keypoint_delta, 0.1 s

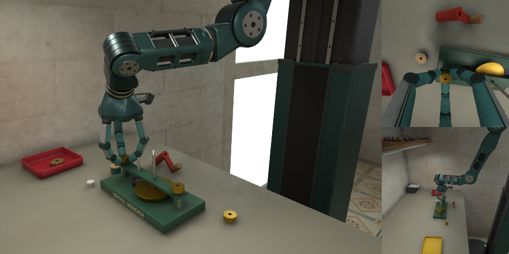R -155 265 605, -1 100 0, 42 0 -91, 20, tips 0 -19 152, 16 9 152, -16 9 152. Base. Camera 340, 0 31 95, 100 0 0

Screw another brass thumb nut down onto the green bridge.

R498500499522500489482500511t500508496i491494495m509495496
